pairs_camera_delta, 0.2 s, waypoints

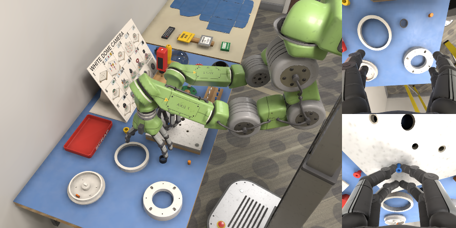R -18 47 1317, -16 78 61, 74 50 -45, 4, tips 18 -10 147, 18 10 147, -18 7 146, -18 -7 146. L -77 102 1076, -1 69 73, 91 32 -28, 126, tips 18 74 147, 18 -74 147, -18 -74 147, -18 74 147. Base. Camera 1042, 2 -69 -72

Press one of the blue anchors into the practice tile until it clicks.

R: position x=+0 y=+0 z=-1 thumb thumb_x=+0 thumb_y=-1 thumb_z=+0 index index_x=+0 index_y=+1 index_z=+0 middle middle_x=+0 middle_y=+1 middle_z=+0 ring ring_x=+0 ring_y=-1 ring_z=+0 | L: position x=+0 y=+0 z=+0 rotation rx=-0.2 ry=-0.5 rz=-0.6 | base forward=+0 left=+0 turn_left=+0.0
